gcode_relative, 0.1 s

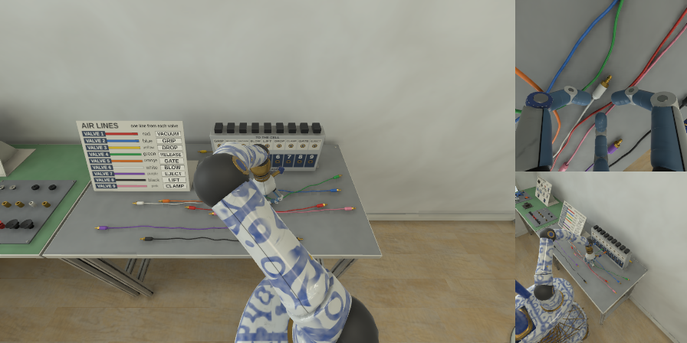R 504 113 879, -3 -14 -99, -99 -14 5, 32, tips 0 -24 133, 21 12 133, -20 12 133. Base. Head 0 48. Camera 19 151 1594, 67 0 -74, 0 -100 0

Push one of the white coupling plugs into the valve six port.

G91 G1 X-0.9 Y-3.6 Z-7.9 A2.4 B-0.7 C-2.2 S31.6
